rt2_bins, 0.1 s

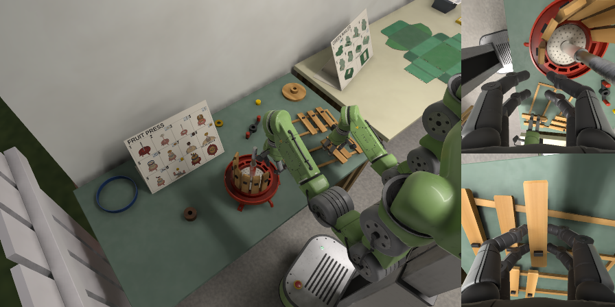R 361 -333 12, 3 -2 -100, 29 96 -1, 25, tips 19 -21 146, 18 20 146, -18 21 146, -18 -20 146. L 470 22 199, -9 -5 -99, 97 -24 -7, 26, tips 19 21 147, 18 -21 146, -18 -20 147, -18 20 146. Base. Camera 201 627 1220, 35 -43 -83, -77 -63 0

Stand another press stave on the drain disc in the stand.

0 134 137 139 119 110 144 235 128 128 128 128 128 128 128 128 128 128 128 128 126 111 126 117 144 136 202 128 128 128 128 128 128 128 128 128 128 128 128 128 128 128
